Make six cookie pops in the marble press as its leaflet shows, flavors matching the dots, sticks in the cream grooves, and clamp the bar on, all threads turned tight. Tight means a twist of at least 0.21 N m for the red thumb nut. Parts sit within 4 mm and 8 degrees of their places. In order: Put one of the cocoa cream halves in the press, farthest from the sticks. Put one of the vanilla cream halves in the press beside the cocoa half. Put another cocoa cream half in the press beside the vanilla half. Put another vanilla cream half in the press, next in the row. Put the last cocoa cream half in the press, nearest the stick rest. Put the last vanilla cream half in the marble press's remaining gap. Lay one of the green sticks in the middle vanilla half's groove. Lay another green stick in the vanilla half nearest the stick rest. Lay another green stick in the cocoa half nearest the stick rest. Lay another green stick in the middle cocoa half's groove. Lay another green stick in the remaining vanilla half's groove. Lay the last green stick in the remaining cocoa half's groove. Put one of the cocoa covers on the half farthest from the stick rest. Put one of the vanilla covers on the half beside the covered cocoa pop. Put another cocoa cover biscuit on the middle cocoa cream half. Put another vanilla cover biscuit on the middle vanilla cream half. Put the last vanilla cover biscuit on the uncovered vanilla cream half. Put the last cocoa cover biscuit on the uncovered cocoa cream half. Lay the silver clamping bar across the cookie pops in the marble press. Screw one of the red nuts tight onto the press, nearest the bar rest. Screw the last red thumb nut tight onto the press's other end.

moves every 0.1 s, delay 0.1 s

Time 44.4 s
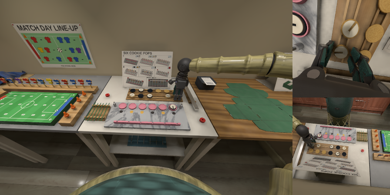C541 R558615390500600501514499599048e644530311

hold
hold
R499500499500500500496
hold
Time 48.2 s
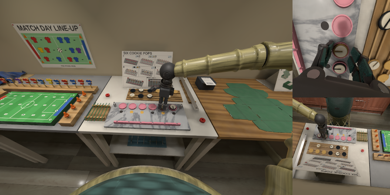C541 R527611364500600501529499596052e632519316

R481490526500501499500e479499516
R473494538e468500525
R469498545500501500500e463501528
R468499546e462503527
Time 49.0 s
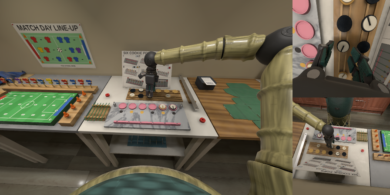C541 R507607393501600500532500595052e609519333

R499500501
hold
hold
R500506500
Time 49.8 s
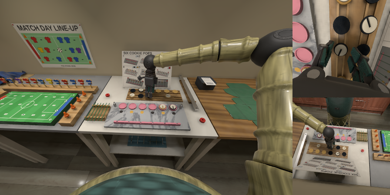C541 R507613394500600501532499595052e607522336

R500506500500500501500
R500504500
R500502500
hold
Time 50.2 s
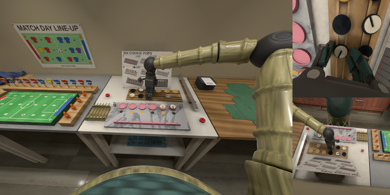C541 R507615394499600501532499595052e607523336

hold
R500500500500500500488
hold
hold
R499501499500500499497
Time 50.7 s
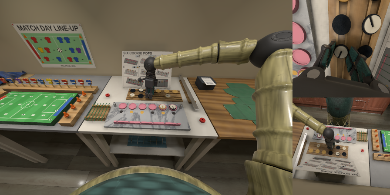C541 R507615395499600501532499595041e607523336

hold
hold
hold
hold
R500501500500500500512
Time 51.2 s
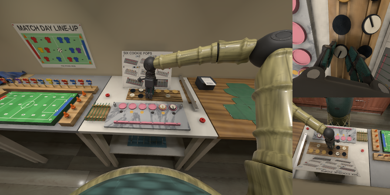C541 R507615394500600501532499595039e607522336

hold
hold
hold
hold
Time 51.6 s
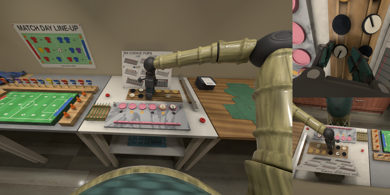C541 R507615394500600501532499595052e607523336

hold
R500501500
hold
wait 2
R499500500500500500488
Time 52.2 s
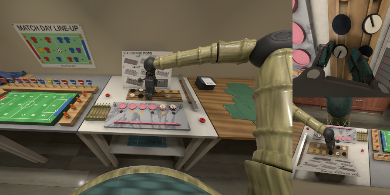C541 R507615394500600501532499595052e607523336

hold
hold
hold
hold
hold
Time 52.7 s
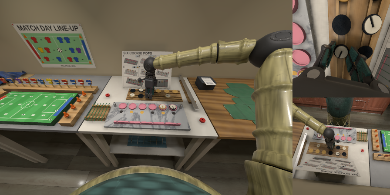C541 R506615394500600501532499595042e606523336

R500496499
R500490499500501500500e504498497
R500486497500507500500
R501487493500514500500
R502489484500522500500e504485490
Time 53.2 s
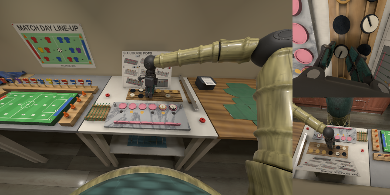C541 R507611393500600501539499592043e607519334

R503492476500528500500e506483487
R504495472500531500500e506481486
R503497471499532500500e505480485
R503499471499532500500e504481485
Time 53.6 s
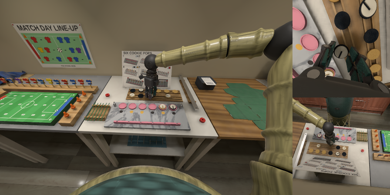C541 R508608383500600502574499567043e609511328

R504499471499532500500e503482485
R504499472499531500500e501481486
R503499474500529500500e501482486
R502500479500523500500
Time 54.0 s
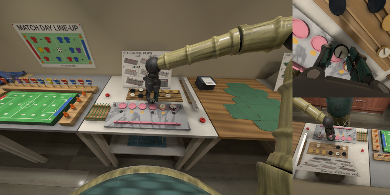C541 R509607372500600501595500530043e610505323

R501500485499516500500
R501500493499508500500
R500500498
R500500499500500500500
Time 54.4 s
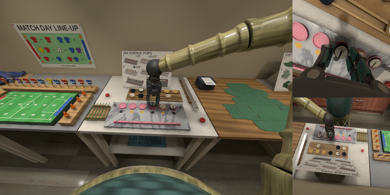C541 R510607365500600501600500505043e610500319

hold
R499500500
R499503500
R499507500500501500500
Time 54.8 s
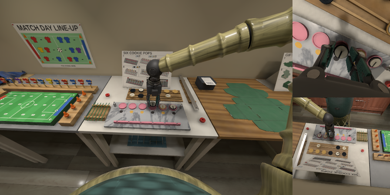C541 R510608365500600501600500505043e609500319

R499509500
R500508500
R500506500e502505504
R500505500e502504503
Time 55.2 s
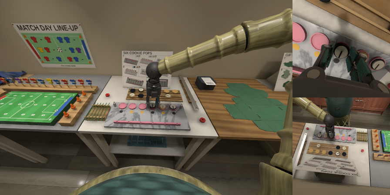C541 R510611365500600501600500504043e609500320

hold
hold
R500500499
hold
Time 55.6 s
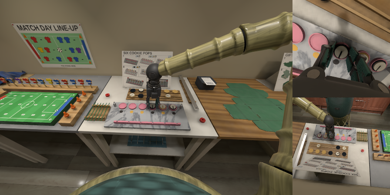C541 R510612365500600501600500504043e609501321

hold
hold
R499499500500500500510
R499500500500500500509
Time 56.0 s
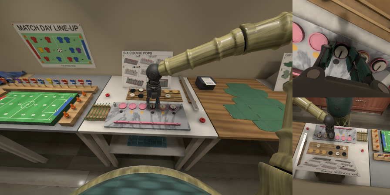C541 R510613365500600501600500504043e609501321

R500500500
hold
R500497500
R500492500
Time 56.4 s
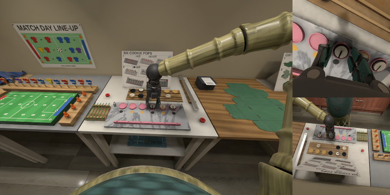C541 R510612365500600501600500504052e609501321

R503489504500502500500
R510488510500507500500
R519491518500512500500e513500492
R529494526500517500500e517504492
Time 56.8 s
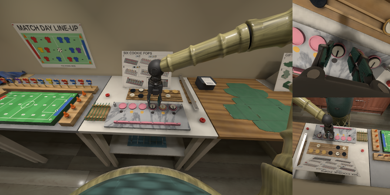C541 R514608369500600501600500494052e612500318

R535497532500520500500e517505493
R537499535500521500500e514504494
R536500534500521500500e512504495
R534500532501520500500e509504496
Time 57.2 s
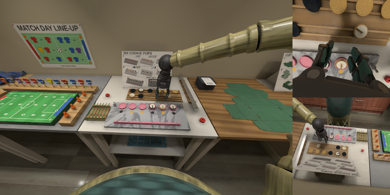C541 R529607382499600500594501467052e618502316

R529500528501517499500e506502497
R522499521500513499500e504502499
R513500513500508500500
R505500505
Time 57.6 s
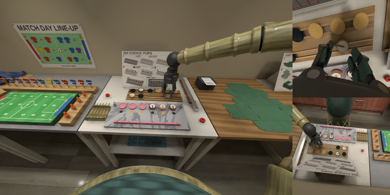C541 R541607393499600500583501445052e622504314

hold
hold
hold
hold
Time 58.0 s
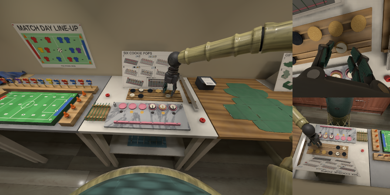C541 R541607393499600501583501445052e622504314

R500506500
R500512500500500499500
R500515500
R500513500
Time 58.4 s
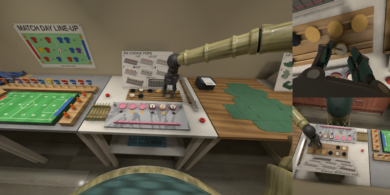C541 R541611393500600501583500445052e621504315

R500510500
R499507500
R499504500e502504501
hold
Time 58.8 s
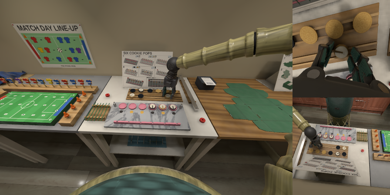C541 R541615393500600501583500445052e620506317

R500500500
R500500500
hold
hold
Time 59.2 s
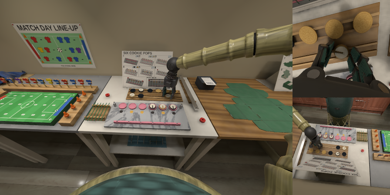C541 R542615393500600501583500445052e620506317

R500499500500500500488
hold
hold
hold
hold
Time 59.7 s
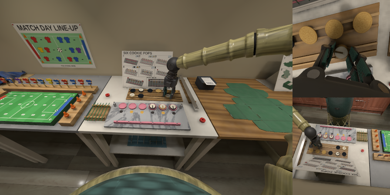C541 R541615393500600501583500445042e620506317

R499500500500500500497
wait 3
R500495499
R499490499500499500500
R496486498501492500500
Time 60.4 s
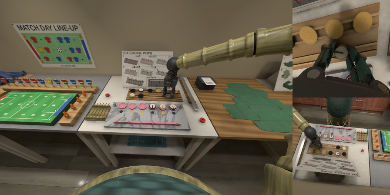C541 R541614393500600501583500445042e620506317

R492486495500484500500e503500498
R484489490500476500500e501503502
R476493486500470500500e497503505
R472497484500467499500e494504508
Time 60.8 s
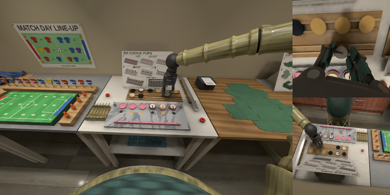C541 R536608390500600501596501471042e620506317

R471499483500467499500e493505509
R472499483499467500500e493506510
R472500483499466500500e492506510
R471500484500466500500e491506510
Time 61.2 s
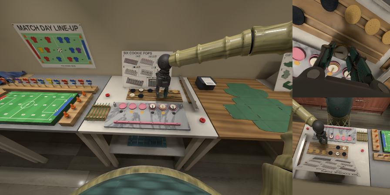C541 R523608383500600501597499522042e617508321

R471500483500467500500e490506511
R472500483499467500500e490506511
R472500484499467500500e489507512
R471500483500467500500e488507512
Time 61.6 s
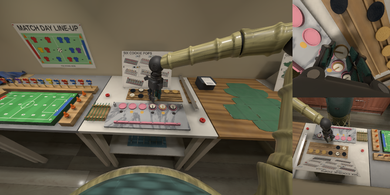C541 R511607376501600501573499568042e612510326

R472500483500467500500e487506512
R473500484499467500500e486506512
R475501486499470500500e486506511
R479500488500476501500e489506509
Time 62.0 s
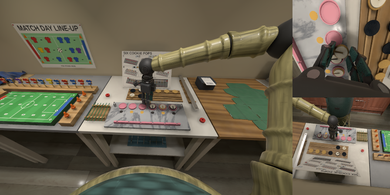C541 R500608370501600501537499593042e607513330

R485500491500483501500e493505506
R493500495500491500500e496503503
Re499501501
hold
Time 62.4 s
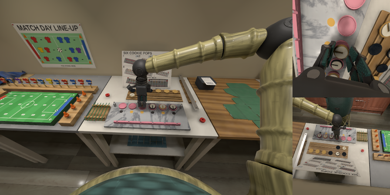C541 R493608366501600501510499600042e603514333

hold
R499506500
R498511500500500501500
R498510500
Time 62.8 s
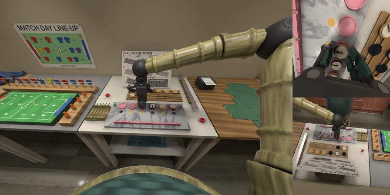C541 R493609366500600501510499599042e603514334

R499507500
R500505500
R500503500
hold
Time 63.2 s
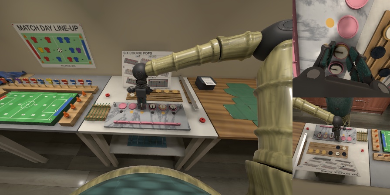C541 R492612366500600501510499599042e603516335

hold
R500500500500499500509
R500500500
hold
